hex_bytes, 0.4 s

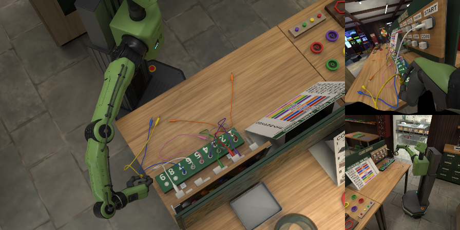R -214 1597 355, 10 65 76, 99 -5 -9, 1, tips 15 35 106, 19 56 108, 6 45 62, -10 43 56. Base. Camera 2512, -5 93 36, 100 6 0

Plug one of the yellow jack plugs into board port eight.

6AFA3A7B4733685960FFD800800800800800800800800800800800800800800800
